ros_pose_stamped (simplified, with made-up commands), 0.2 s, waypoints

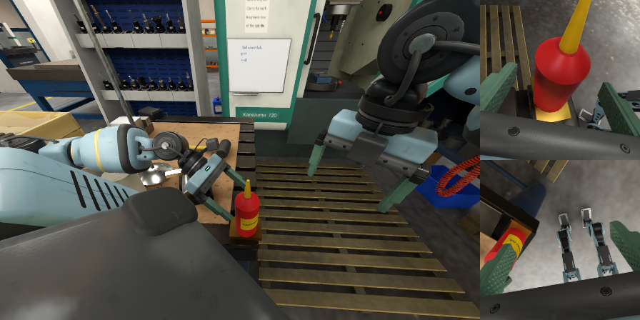R 428 58 1155, 0 0 -100, 0 -100 0, 110. L 335 245 1033, 28 -78 -56, -94 -34 0, 95. Camera 153 59 1372, 57 54 -63, 69 -73 0
right_pose: {position: {x: 0.4281, y: 0.0580, z: 1.1551}, orientation: {x: -1.000, y: 0.000, z: 0.000, w: 0.000}}
right_gripper: {position: 0.1100}
left_pose: {position: {x: 0.3346, y: 0.2455, z: 1.0335}, orientation: {x: 0.721, y: -0.509, z: 0.385, w: 0.270}}
left_gripper: {position: 0.0953}

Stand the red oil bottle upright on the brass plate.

right_pose: {position: {x: 0.4283, y: 0.0579, z: 1.1546}, orientation: {x: -1.000, y: 0.000, z: 0.000, w: 0.000}}
left_pose: {position: {x: 0.3217, y: 0.2809, z: 1.0494}, orientation: {x: 0.722, y: -0.509, z: 0.384, w: 0.270}}
